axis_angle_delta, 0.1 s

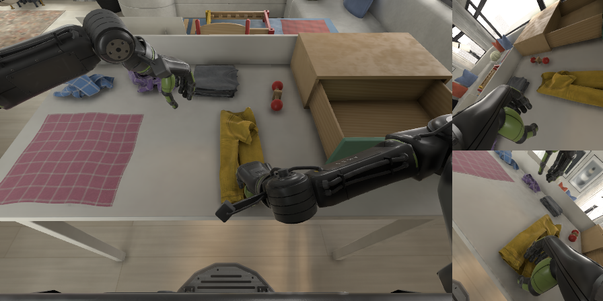R 326 -53 872, 0 0 -100, 95 31 0, 36, tips 15 21 124, 21 72 126, 4 72 126, -12 73 122, -27 75 110. L 535 119 1001, 0 0 -100, -77 64 0, 30, tips 15 -24 125, 21 -69 126, 4 -69 126, -12 -70 121, -28 -72 109. Base. Head 0 54. Camera 97 1 1374, 59 0 -81, 0 -100 0

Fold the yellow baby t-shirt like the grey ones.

right position: -0.4 0.4 -1.3; rotation: 0.73 0.04 -0.68 0.7; gripper: 3.7; thumb: 0.0 -0.1 0.0; middle: 0.0 0.0 0.0; little: 0.0 0.0 0.0
left position: 0.0 0.0 0.0; gripper: 3.0; thumb: 0.0 0.0 0.0; index: 0.0 0.0 0.0; middle: 0.0 0.0 0.0; ring: 0.0 0.0 0.0; little: 0.0 0.0 0.0
base: 0.0 0.0 0.0
